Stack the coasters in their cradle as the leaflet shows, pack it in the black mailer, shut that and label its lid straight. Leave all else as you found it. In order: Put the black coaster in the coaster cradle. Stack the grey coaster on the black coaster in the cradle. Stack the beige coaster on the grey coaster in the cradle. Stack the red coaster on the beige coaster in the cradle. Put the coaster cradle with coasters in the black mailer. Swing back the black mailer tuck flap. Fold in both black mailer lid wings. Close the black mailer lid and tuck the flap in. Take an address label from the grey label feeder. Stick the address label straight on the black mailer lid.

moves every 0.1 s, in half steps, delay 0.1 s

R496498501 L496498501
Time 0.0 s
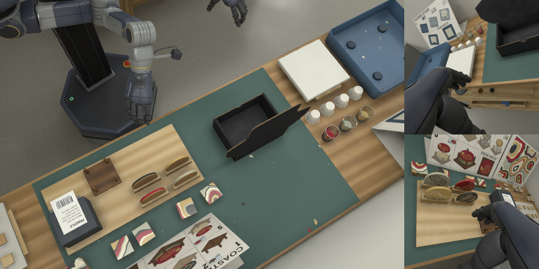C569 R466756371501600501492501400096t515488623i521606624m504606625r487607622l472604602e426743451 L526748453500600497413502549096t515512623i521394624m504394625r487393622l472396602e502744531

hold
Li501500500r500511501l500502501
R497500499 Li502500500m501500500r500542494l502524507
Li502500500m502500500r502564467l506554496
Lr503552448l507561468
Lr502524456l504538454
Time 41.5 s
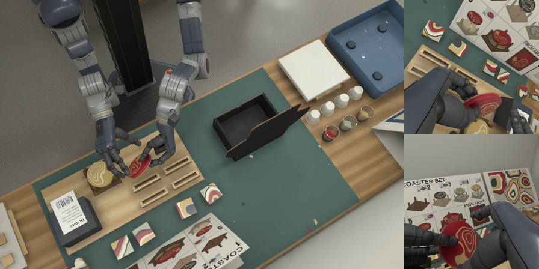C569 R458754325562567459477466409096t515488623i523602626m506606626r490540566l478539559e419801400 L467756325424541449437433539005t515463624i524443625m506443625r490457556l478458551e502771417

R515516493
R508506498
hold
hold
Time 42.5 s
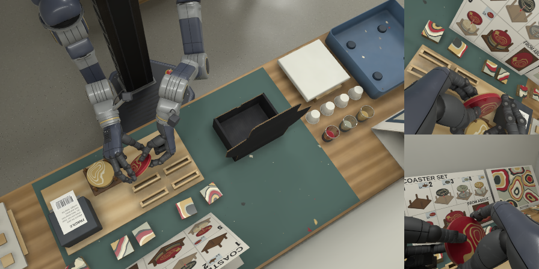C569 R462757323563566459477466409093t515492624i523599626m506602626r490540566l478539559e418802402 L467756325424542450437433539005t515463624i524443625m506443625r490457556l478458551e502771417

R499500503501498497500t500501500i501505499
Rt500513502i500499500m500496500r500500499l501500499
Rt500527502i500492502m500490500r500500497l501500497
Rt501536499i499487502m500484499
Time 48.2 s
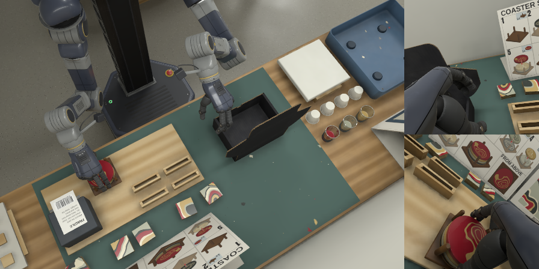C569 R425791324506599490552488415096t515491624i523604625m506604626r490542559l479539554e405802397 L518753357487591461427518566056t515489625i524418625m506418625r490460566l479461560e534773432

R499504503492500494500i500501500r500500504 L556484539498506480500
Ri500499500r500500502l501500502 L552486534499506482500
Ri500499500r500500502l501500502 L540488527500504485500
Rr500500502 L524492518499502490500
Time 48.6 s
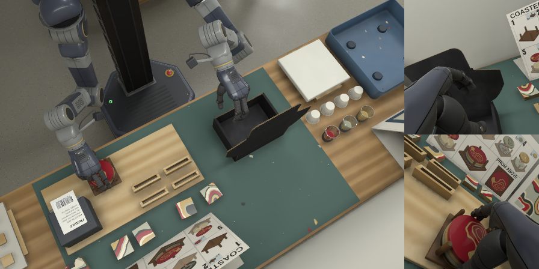C569 R425792324509598485551483416096t515489623i523604625m506605626r490541564l479539558e404803402 L531750365499592460434530569056t515489625i524418625m506418625r490460566l479461560e540774440

Rl500500502 L509496510
Rr500499501
Rr500499501
hold
hold
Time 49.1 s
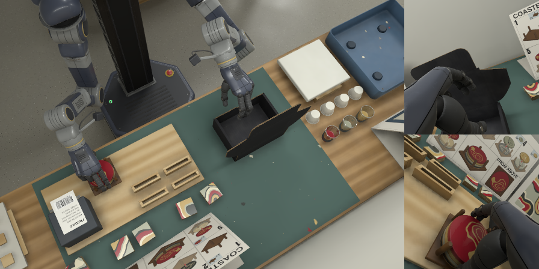C569 R425792324509599485551483416096t515489623i523604624m506605626r490540566l478539560e404803402 L533749366502592460435532569056t515489625i524418625m506418625r490460566l479461560e542774442

hold
hold
L498498501
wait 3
Rt500511501i500489501m500492500
Rt500513501i500487501m500489500
Rt500506501i500494501m500489500
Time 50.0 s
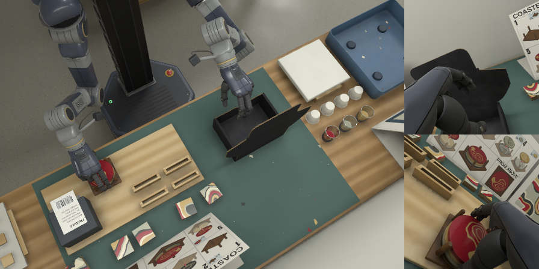C569 R425792324509599485551483416096t515492624i523602625m506603626r490540566l478539560e404803402 L533749366502592460435532569056t515489625i524418625m506418625r490460566l479461560e542774442

Rt500505501i500497501m500499500
Rt501520502i499491502m500495500r500500498l501501498
Rt501535501i499484502m500488500r500500497
Rt502537499i499481501m500484499l501501497
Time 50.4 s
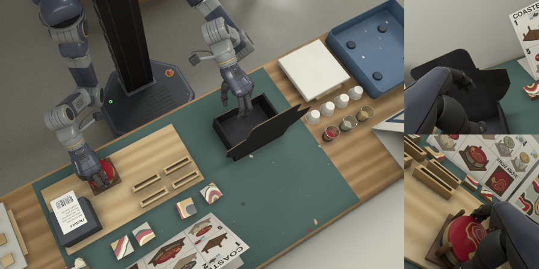C569 R425792324509598485551483416084t515498625i524598626m506597625r490540565l479539559e404803402 L533749366502592460435532569056t515489625i524418625m506418625r490460566l479461560e542774442

Ri499478501m500482499r500500497l501500497
Rr500500497
Rl500500498
Rr500500497l500500498
R500496500 L504496505e508494506
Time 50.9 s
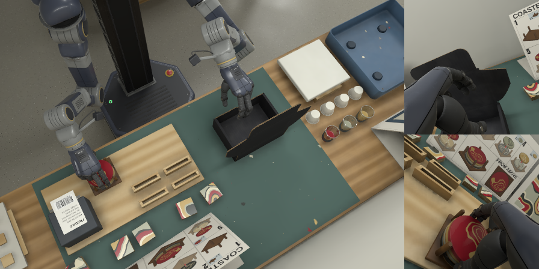C569 R425792324509598485551482416082t515500625i524597625m507597625r490540561l479540555e404803402 L533749366502592460435532569056t515489625i524418625m506418625r490460566l479461560e542774442

R500488500r500501497l500501498 L511490509501502497500
R506476505500498500500 L524482516500502494500
R514462510500494500500 L538472522499502490500
R531456520500488500500t502534498i498479501r500501498l500501498 L548464527498504488500
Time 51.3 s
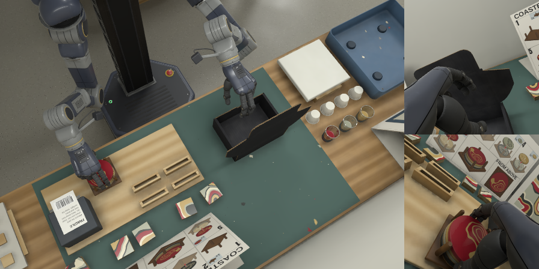C569 R426790324509599485551483416082t515500625i524597625m507597626r490541558l478540553e404803401 L536747367504592460437533570056t515489625i524418625m506418625r490460566l479461560e544773443

R552454532500480500500 L553462530498504488500
R569454541500472500500 L554464532498504488500
R579458547500468500500r500501499 L553462530500504487500
R581464546500468500500 L551462530500504487500
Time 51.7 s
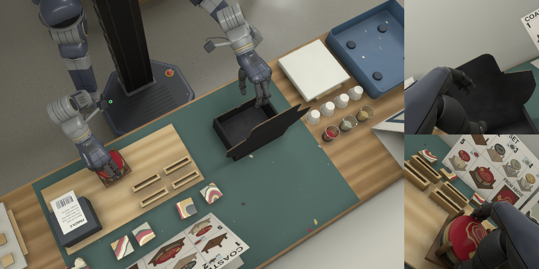C569 R437781330511599487563483425081t515500625i524597625m507596626r490542556l478541551e407800393 L547739373511591459442539571056t515489625i524418625m506418625r490460566l479461560e549770448

R581468546500466500500 L551462530498504488500
R583474544499466498500 L551462530498504488500e523482528
R582480542499464498500 L551462530498504488500
R582484542500464500500 L551464528500502487500
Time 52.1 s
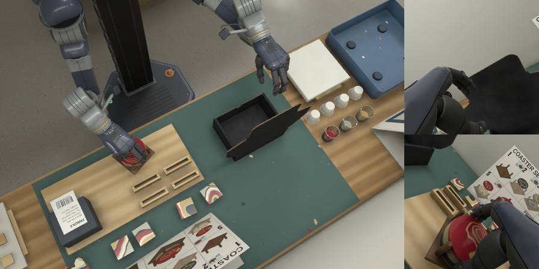C569 R455774340514599490580483443081t515500625i524597625m506596626r490542556l478541551e412796388 L559731379518589458448545573056t515489625i524418625m506418625r490460566l479461560e554765453

R584484541500464500500 L548464527500502487500
R583484539499464498500 L541470523499502490500
R581484540499464498500 L529478518498502494500
R582484542502464499500 L514486510499502496500
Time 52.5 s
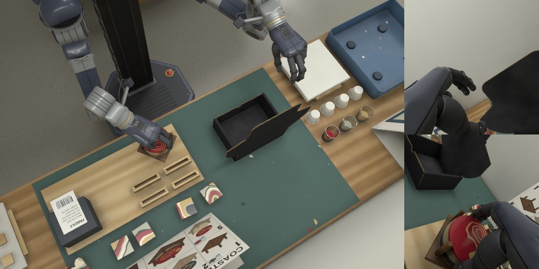C569 R475771348516599494593483468081t515500625i524597625m506596626r490542556l478541551e419792384 L570724384525587458454549574056t515489625i524418625m506418625r490460566l479461560e558761457

R581484540501466497500 L504494505
R585486537499466498500
R588490535499466498500
R592494532499468498500
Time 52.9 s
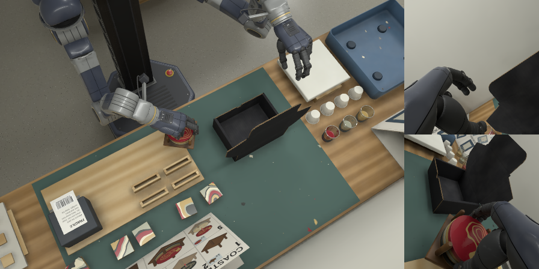C569 R496768358517599499599483497081t515500625i524597625m506596626r490542556l478541551e430785380 L573722386526587457455550574056t515489625i524418625m506418625r490460566l479461560e559761458

R594498527499470498500
R598500524499470498500
R598502524499470498500
R598502526499472498500
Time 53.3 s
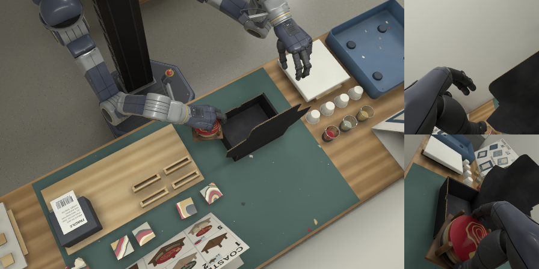C569 R515768363516599503597483518081t515500625i524597625m506596626r490542556l478541551e438779378 L573722386526587457455550574056t515489625i524418625m506418625r490460566l479461560e559761458

R600500526499472498500
R597500522499472498500
R593502522499472498500
R577500518499476498500
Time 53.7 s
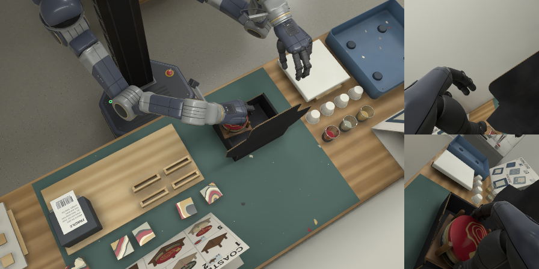C569 R538769368515599507591484539081t515500625i524597625m506596626r490542556l478541551e451766379 L573722386526587457455550574056t515489625i524418625m506418625r490460566l479461560e559761458

R552498513499484498500
R527498506499492498500
R507496502
R498496501
